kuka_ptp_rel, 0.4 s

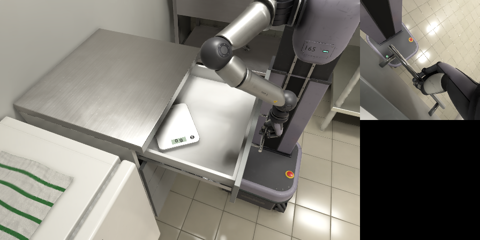R joints 86 28 45 128 -126 -60 21, 245 -82 27, 2 -63 -77, -2 77 -63, 0, tips 13 40 102, 20 45 105, 5 39 103, -8 36 47. Torso joints 793. Camera 899 -112 810, -57 -29 -77, -40 91 -4

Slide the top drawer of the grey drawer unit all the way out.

PTP_REL {A1 -1.87, A2 -6.92, A3 3.89, A4 -3.54, A5 3.61, A6 -1.00, A7 1.90}
SET_thumb({thumb_x -1.9, thumb_y -0.8, thumb_z 0.9})
SET_middle({middle_x 0.0, middle_y 0.2, middle_z 2.0})
SET_ring({ring_x 0.0, ring_y 1.0, ring_z 0.1})
